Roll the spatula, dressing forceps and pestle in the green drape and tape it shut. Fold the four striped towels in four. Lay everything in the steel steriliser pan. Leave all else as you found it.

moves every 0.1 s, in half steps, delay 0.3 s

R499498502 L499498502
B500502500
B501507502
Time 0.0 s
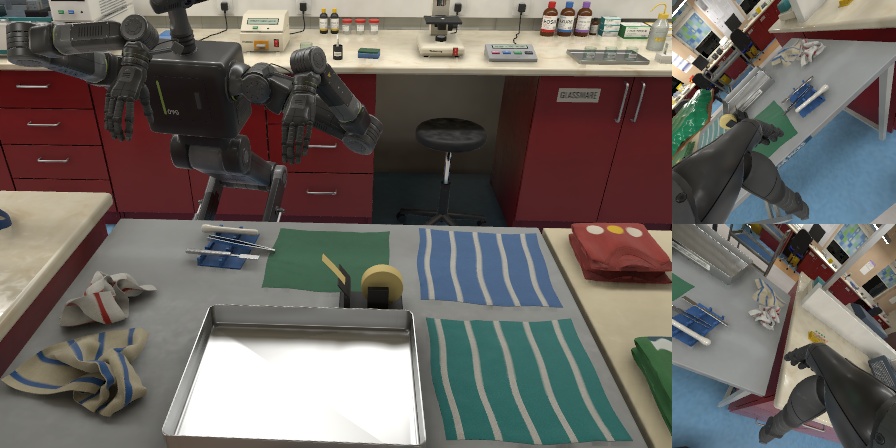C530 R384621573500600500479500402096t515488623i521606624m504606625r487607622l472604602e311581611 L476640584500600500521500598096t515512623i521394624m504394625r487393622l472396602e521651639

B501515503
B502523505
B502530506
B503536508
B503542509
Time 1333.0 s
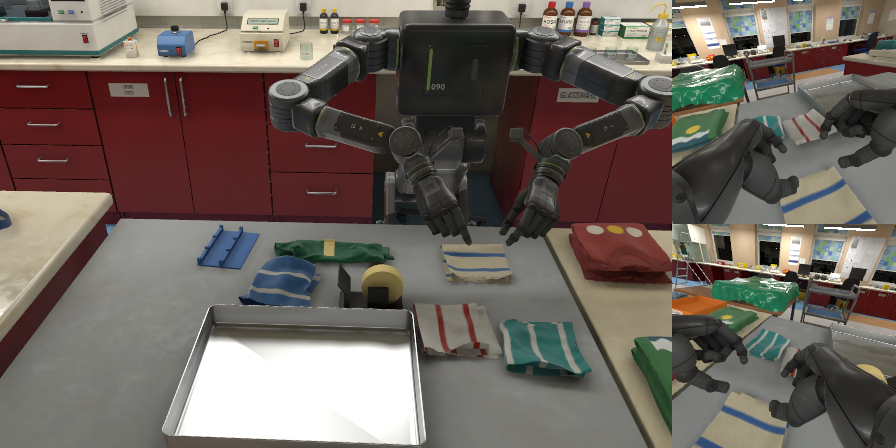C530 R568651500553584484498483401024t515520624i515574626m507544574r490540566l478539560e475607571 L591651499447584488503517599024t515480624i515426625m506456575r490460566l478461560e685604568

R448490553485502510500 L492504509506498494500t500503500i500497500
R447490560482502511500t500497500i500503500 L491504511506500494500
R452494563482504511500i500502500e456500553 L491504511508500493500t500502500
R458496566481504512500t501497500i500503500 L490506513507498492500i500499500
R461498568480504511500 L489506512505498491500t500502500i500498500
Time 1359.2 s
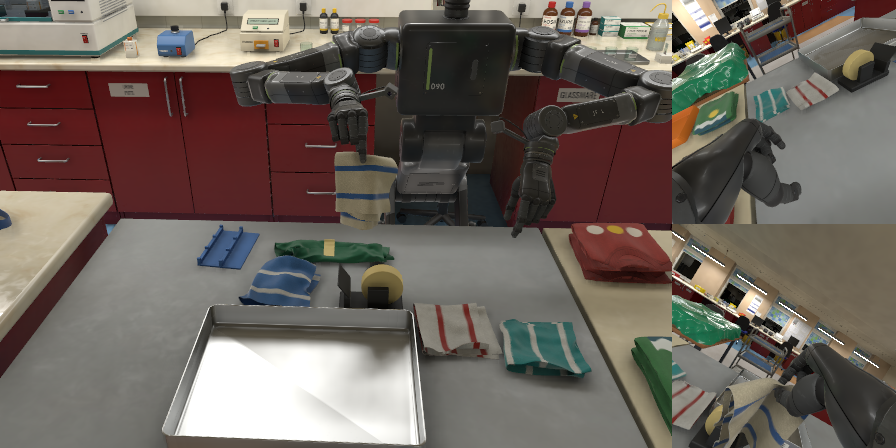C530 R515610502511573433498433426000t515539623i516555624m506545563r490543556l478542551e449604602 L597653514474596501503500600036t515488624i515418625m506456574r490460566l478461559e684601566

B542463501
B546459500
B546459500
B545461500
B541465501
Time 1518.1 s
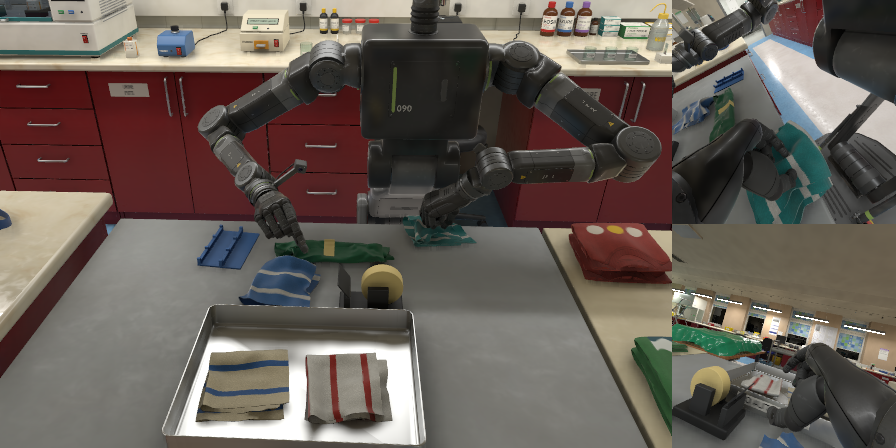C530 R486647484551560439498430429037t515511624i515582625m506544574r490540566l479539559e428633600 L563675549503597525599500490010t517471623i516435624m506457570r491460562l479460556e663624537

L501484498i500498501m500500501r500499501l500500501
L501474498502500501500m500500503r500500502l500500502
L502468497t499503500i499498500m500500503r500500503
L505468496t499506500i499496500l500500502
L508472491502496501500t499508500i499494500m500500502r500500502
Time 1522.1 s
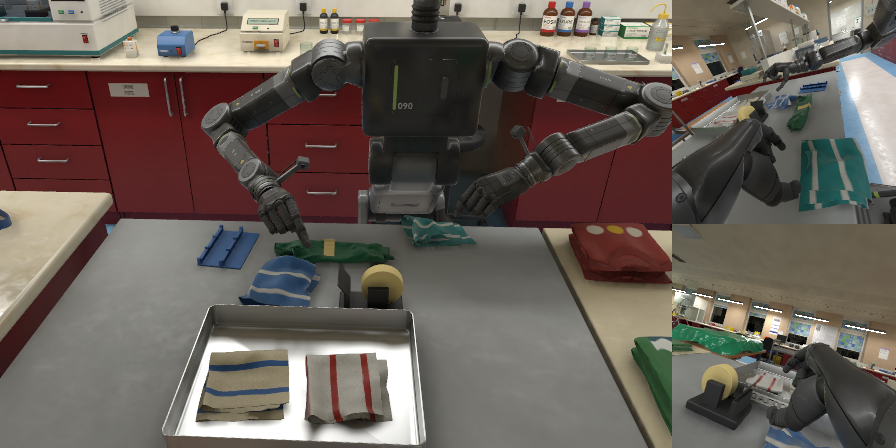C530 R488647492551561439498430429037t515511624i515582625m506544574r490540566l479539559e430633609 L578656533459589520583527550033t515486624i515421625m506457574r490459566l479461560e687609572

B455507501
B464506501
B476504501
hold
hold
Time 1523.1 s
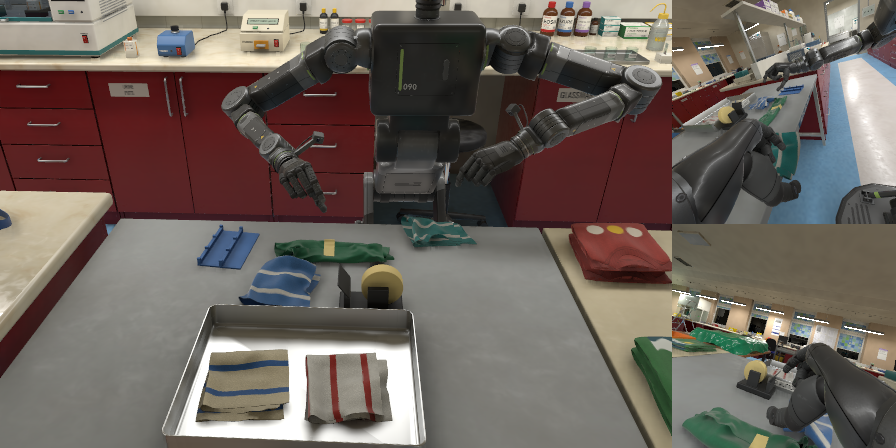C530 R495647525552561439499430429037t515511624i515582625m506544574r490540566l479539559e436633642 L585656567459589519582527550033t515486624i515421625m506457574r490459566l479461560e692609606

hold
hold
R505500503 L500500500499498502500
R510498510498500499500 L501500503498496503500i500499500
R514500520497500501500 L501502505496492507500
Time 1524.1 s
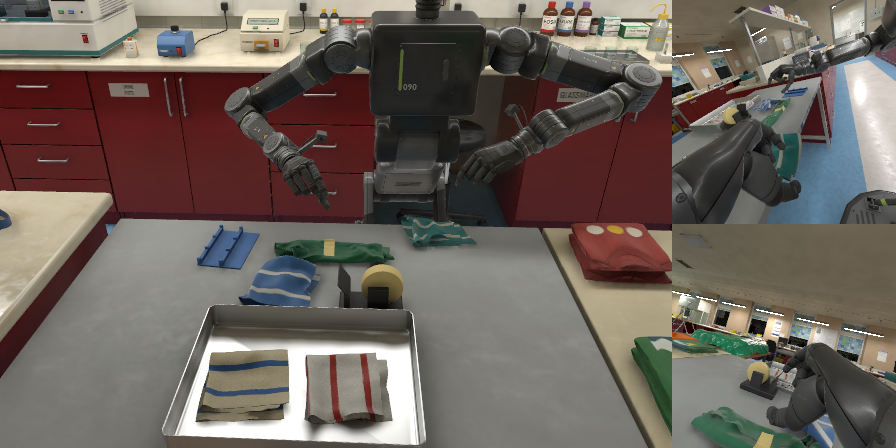C530 R498647530552559438499428431037t515511624i515583625m506544574r490540566l479539559e439637647 L585656569454588514578533554033t515487624i515420625m506457574r490459566l479461560e694608611

R531506534494500499500 L501508510492484514500
R529506533494500499500 L499508509492486514500
R529506530495498501500 L500510507492486514500t500501500i500499500
R528508528496498500500 L499510506493488512500
R526506527496500500500i500501500 L501510505494488510500t500501500
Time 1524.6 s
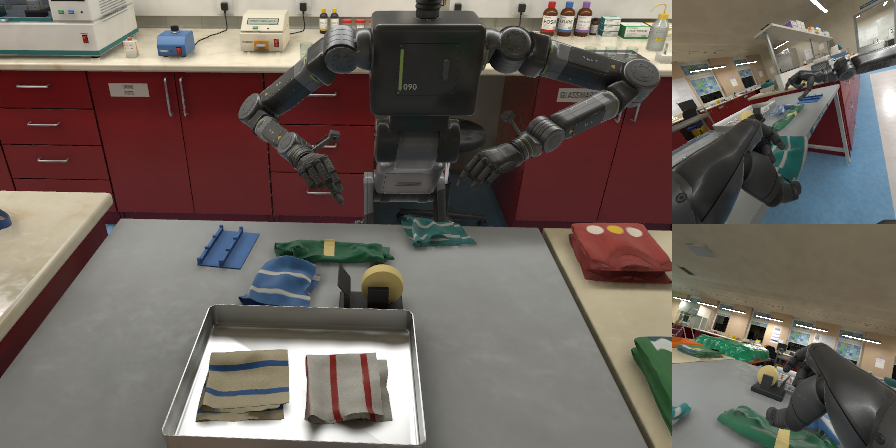C530 R505648539551556435498425434038t515510624i515583625m506544574r490540566l479539559e446643655 L585658571444583501566544561035t515487624i515419625m506457574r490459566l479461560e696608617

R528508528494500499500 L500510504491486511500
R530510531493500500500t500499500 L501512505490482513500t500501500i500499500
R533512535491500499500 L501514505490482513500
R534514538491500499500 L502516504490482513500t500501500i500499500
R535516536490500501500 L499516502489484512500
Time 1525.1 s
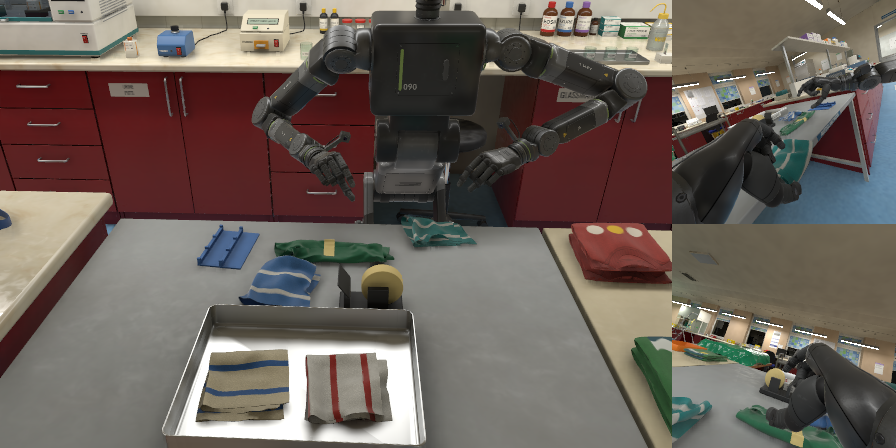C530 R512649546552552432499421438039t515510624i515584625m506544574r490540566l479539559e454647664 L585660572436576489554555564036t515488624i515418625m506457574r490459566l479461560e694618629

R533518535490498501500i500501500 L498516503485484510500t500501500i500499500
R533522535491498499500 L494514503483484509500
R533524535491500499500 L493516505484482507500t500501500i500499500
R534524533491500499500 L488516505484484507500e443546571
R533526531491500499500t500499500i500501500 L488518505483484509500t500501500i500499500e440542565
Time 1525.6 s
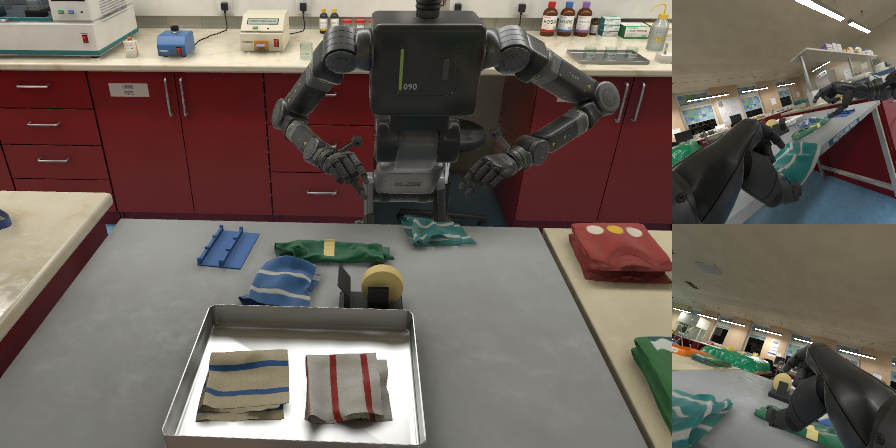C530 R520653556551547428499417445040t515509624i515584625m506544574r490540566l479539559e467651675 L585663573431567472538566565038t515489624i515417625m506457574r490459566l479461560e687631648

R532526528490498501500 L485518503483484509500t500501500
R533526523490500501500 L485518503483484509500t500501500i500499500
R533528519491500499500 L483518502483484509500t500501500
R534530517491500499500 L482520503483484509500t500501500
R535530515491498499500 L482520503484484507500
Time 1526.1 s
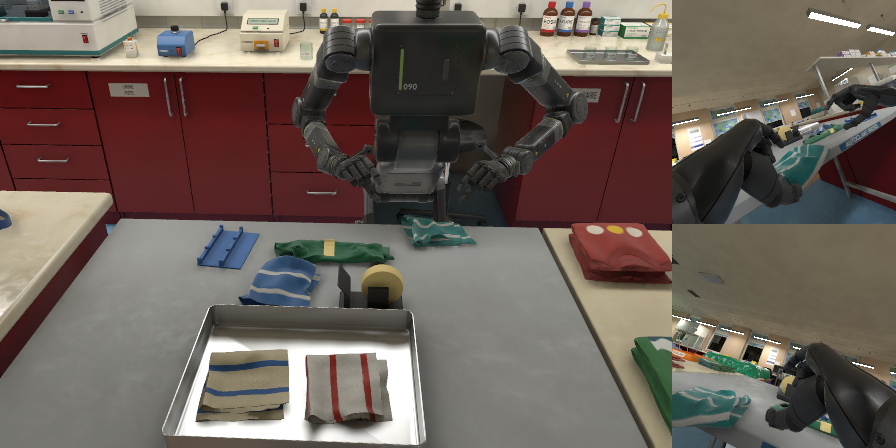C530 R528659564551541424499412452041t515508624i515585625m506544574r490540566l479539559e481651684 L583667574432557454524577559039t515491624i515416625m506457574r490459566l479461560e673642664

R534530513491498499500 L483520502484484507500i500499500
R533532510491498499500 L482522499484486507500
R533534510491500499500e527508497 L482524499483486506500
R534538508491500499500e517510491 L481524493481486505500
R534538508493500500500e508512486 L478524490482486503500
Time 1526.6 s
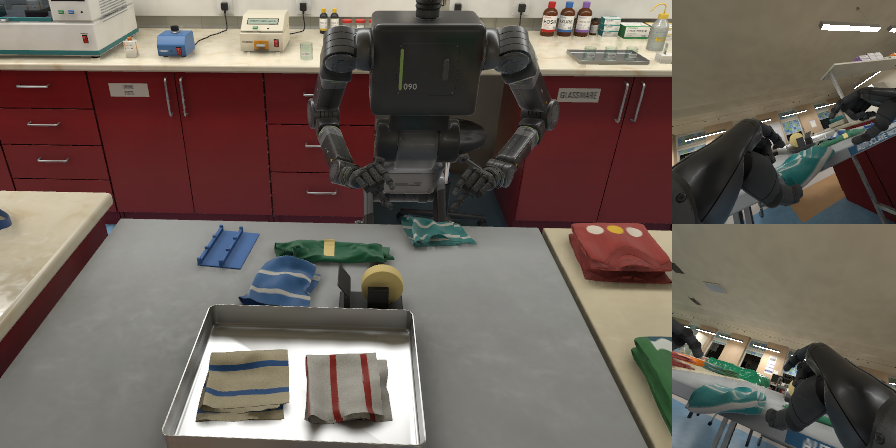C530 R538666569552534421499408460041t515508624i515586625m506544574r490540566l479539559e494653686 L578672574437543436510587548041t515492624i515415625m506457574r490459566l479461560e655651674

R529536505493500500500e500512484 L477522487483488502500
R524530502493500500500e497512482 L481520489486490501500
R519522499e495510485 L485516489490492501500
R514516499497498501500e495508488 L491512492493494500500
Re496504495 L493506496
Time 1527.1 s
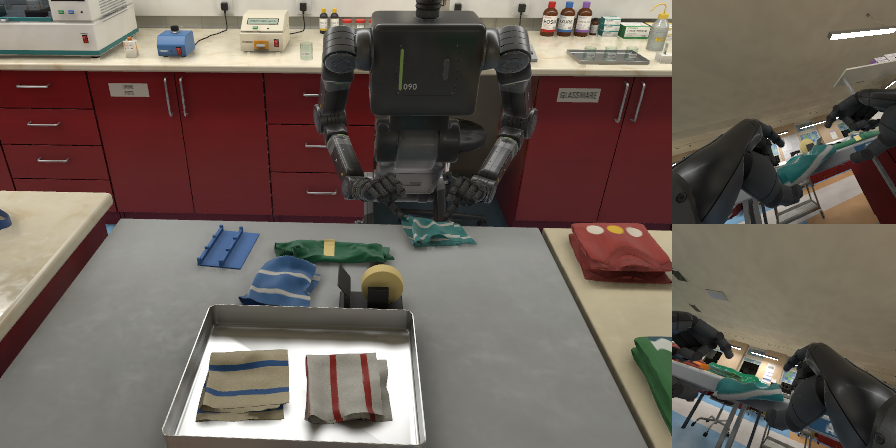C530 R545674571551528419499406466041t515508624i515586625m506544574r490540566l479539559e497656684 L574677573443531424503593536041t515492624i515414625m506457574r490459566l479461560e644656675

hold
R499500497
hold
hold
hold
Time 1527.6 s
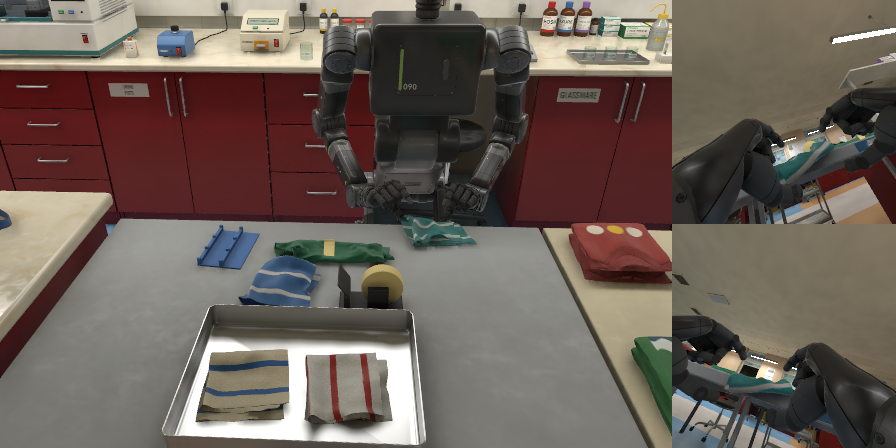C530 R548678571552526419499405469041t515508624i515586625m506544574r490540566l479539559e496658681 L572679571446526420501595531041t515492624i515414625m506457574r490459566l479461560e638659674

hold
R498500496
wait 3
R500500493 L499500497
R500498484e493506489 L498500496
R502496473500502500500e492510482 L496500495
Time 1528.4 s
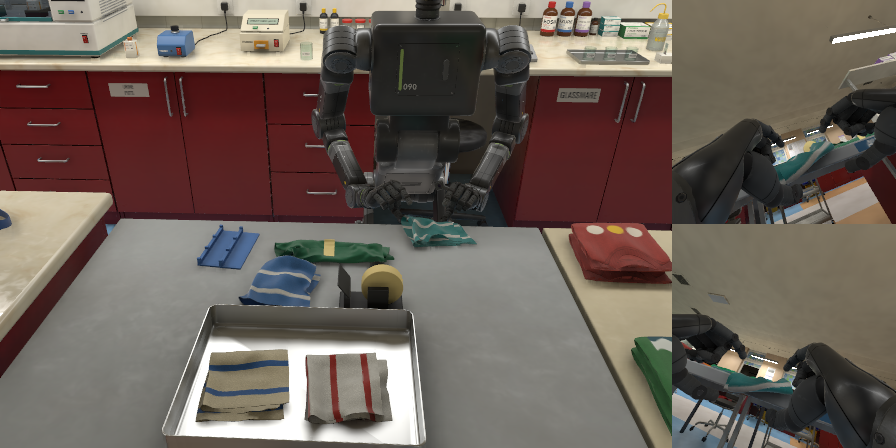C530 R548678571552526419500405469041t515508624i515586625m506544574r490540566l479539559e496658680 L572679571446527420501595531041t515492624i515414625m506457574r490459566l479461560e638659674

R502494464t500502500i500498500e495514476 L494500494
R500494452t500505500i500494500m500500499e502518469 L492500493
R498496443502500501500t500502500i500497500m499500500 L491498492
R497496452504500500500t500502500i500497500 L491498492
R499494469t500507500i500492500m500500498r500500499l500500499 L491500492
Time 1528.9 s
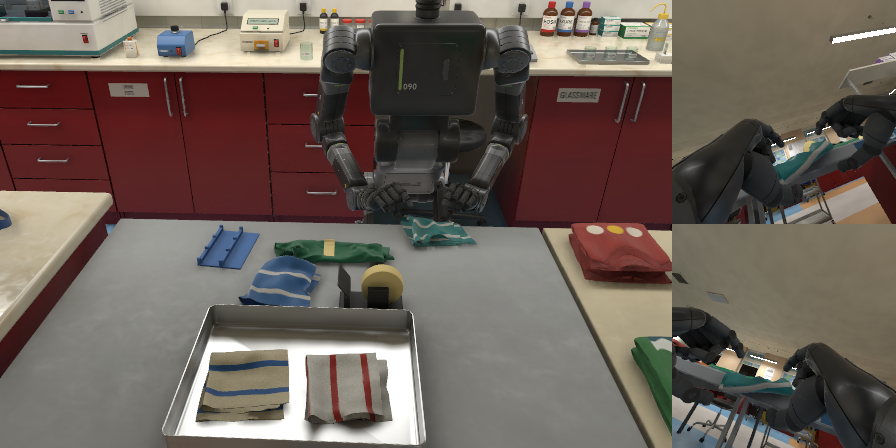C530 R548677566551526418499405469040t515509624i515584625m506544574r490540566l479539559e495660677 L571679570446527420501595531041t515492624i515414625m506457574r490459566l479461560e638659673

R499492486504500500500t500504500i500497500m501500500r499500500l500501500 L491500492
R500492493504500500500t500503500i500496500 L491500492499500502500
R499492497504500500500t501508499i501491499m500500499r500501499l500500499 L493500492
R501492498504500500500t500503500i500497500m500500501r500500501l500499500 L493500492
R501492498504500500500i500499500m500500501r500500501 L493500492
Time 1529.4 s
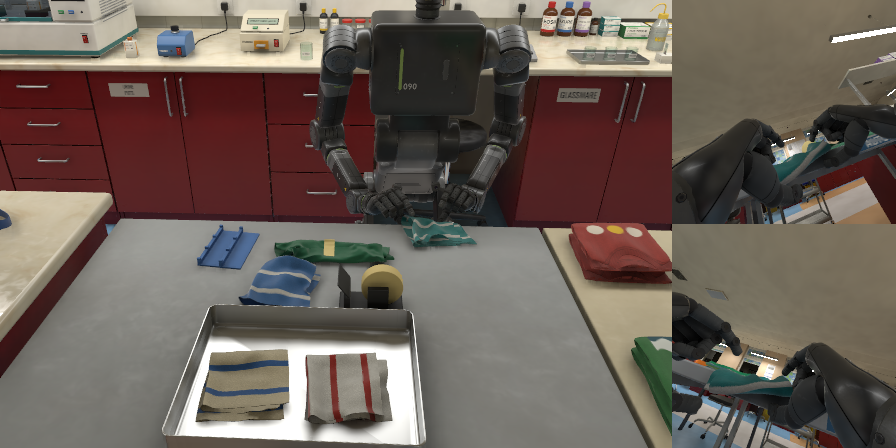C530 R548676557551529419500406466029t515516624i515577625m507544574r490540565l479540559e494663670 L569679569446526420501595531041t515492624i515414625m506457574r490459566l479461560e636660671

R501494498505500499500t500505500i500496500m500500499r500500499l501500500 L493500492
R498496499505500499500t500503500i500499500m499500500r500500501l501500500 L494500490
R498496499507500500500t500504500i500497500r500500499 L495498488
R498496499506500501500t500501500i500500501m500500501r500500501l500500501 L495498488
R501496498507500500500t500501500i500499500 L495498488
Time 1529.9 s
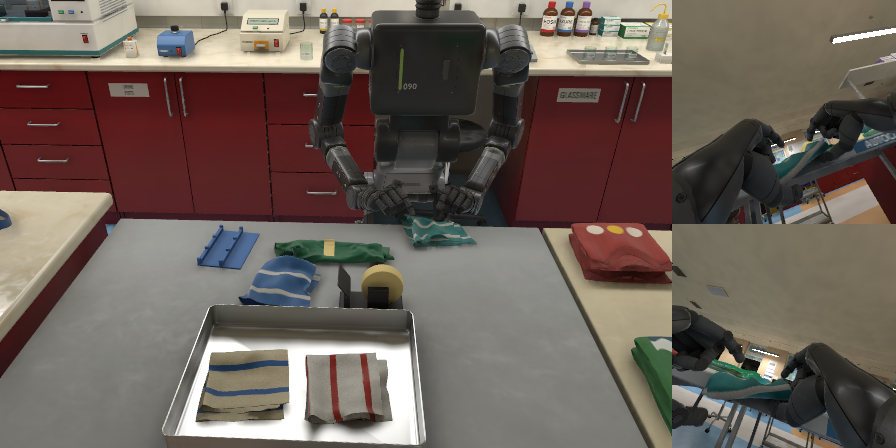C530 R548675557551531420499407463020t515522624i515570625m506544573r490540565l479539559e494663671 L567679567446526420500595530041t515492624i515414625m506457574r490459566l479461560e634661670

R501496498505500499500t500508499i500493499m500500499r500500499l500501499 L496500491
R501496498505500499500t501515497i502486497m500500497r500500497l501500497 L496500491
R498498499504500500500t501516496i502484496l501500497 L498500492
Rt501513496i502488496m500500497r500500497l501500497
R500500500504500500500t500509498i500492498m500500497r500500497
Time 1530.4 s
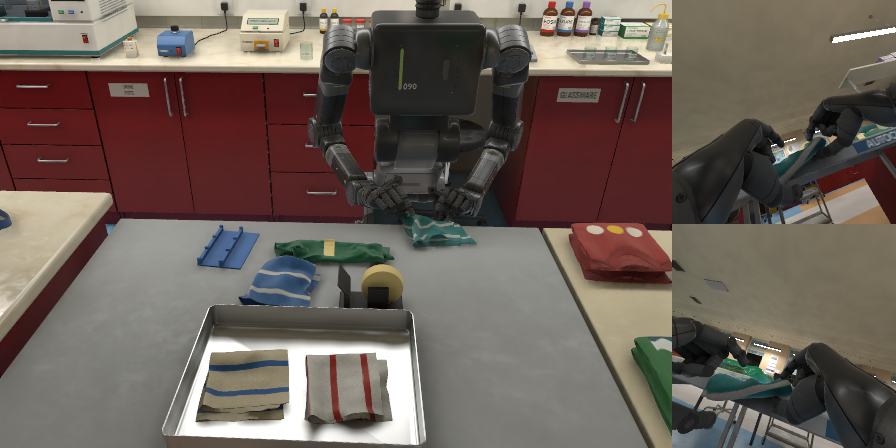C530 R548674557552536422499409458012t515528624i516566625m506543573r490540565l479539559e493662672 L566679565446526420500595530041t515492624i515414625m506457574r490459566l479461560e633663668

Rm500500497r500500497l500500498
R501502498504500500500t500507498i500493498m500500497r500500497l500500498
R501504498504500500500t501509497i502491497m500500497l500500498
R500504500506500501500m500500497r500501497l500501498
R500502500504500500500i502490497m500500497l500501498
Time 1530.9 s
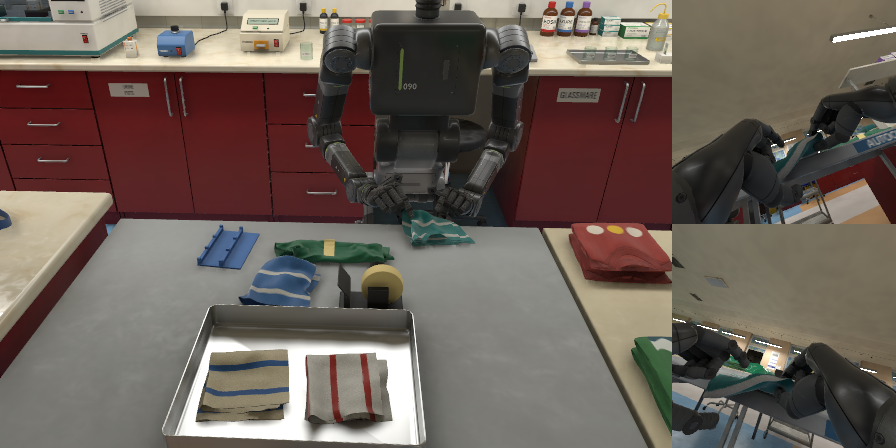C530 R548674558552538423499411455000t516539622i516556623m506543568r490540561l479539555e493662673 L566679564446526420500595530041t515492624i515414625m506457574r490459566l479461560e633663668

R500502500504500500500m500501498
Rt500510497i501490496m500501498r500501499l500501499
Ri501489496m500501499
Rt500511497r499501499l500501499
Rt501511496r499501499
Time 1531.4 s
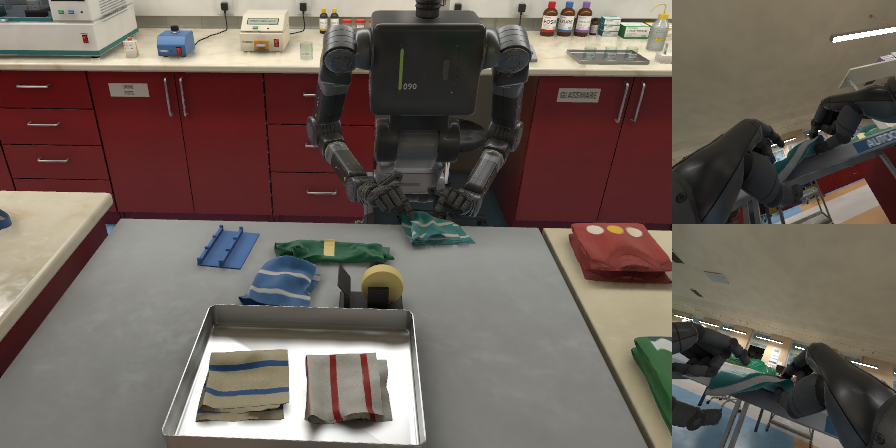C530 R548675558551541425499413452000t516539622i517555624m506544564r490541557l478540552e492661673 L566679564446526420500595530041t515492624i515414625m506457574r490459566l479461560e633663668

Rt501512496i502488496
Rr500501499
hold
Rt501513496i502487495
Rr500501500
Rt501514495
L500500493
L500498484
L499498474i500501500
L498496467503502499500
L499494469t500498500i501503500
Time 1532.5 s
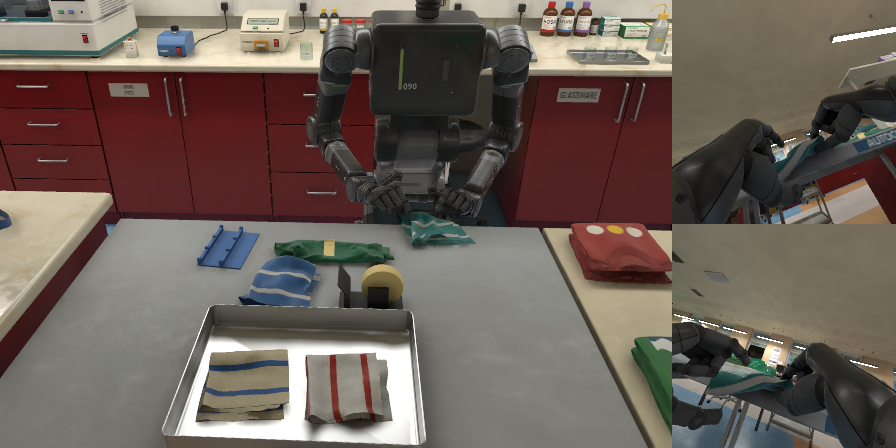C530 R548675558551541425499413451000t516539623i516555624m506545563r490543556l478542551e492661673 L566679564446526420500595530041t515492624i515414625m506457574r490459566l479461560e633663668

L500490477503500499500t500492500i501508500m500500499r500500499l500500499
L501488487t500496500i500503500m500500501r500501500l500499500
R500500500 L503486490504500500500t500495500i500505500m500499500r500500499l500500499
L504486493504500500500t499500500i500501500m500500501r500500501l500500501
L505488496504500500500t500498500i500504500l500501500
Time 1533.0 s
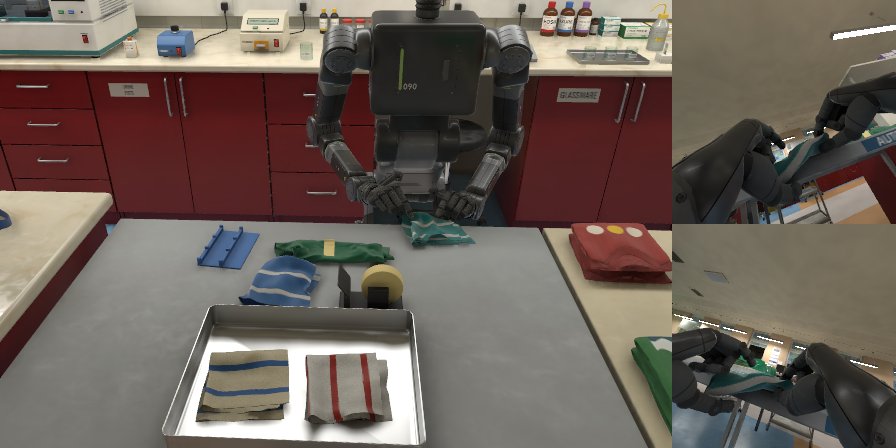C530 R548675558551541425499413451000t516539623i516555624m506545563r490543556l478542551e492661673 L566678557445527421501595532034t515487624i515420625m506457573r490460566l479461559e633665663

L505488499504500500500t500492499i500509499m500500498r500500498l500500499
L505490499505500499500t501500500i499500500m500499500r499500500l501500500
L507492500505500499500t500495500i500504500m500500499r500500499
L508494498506500501500t500499500i500499500m500500501r500500501l500500501
L510494499506500501500t500499500
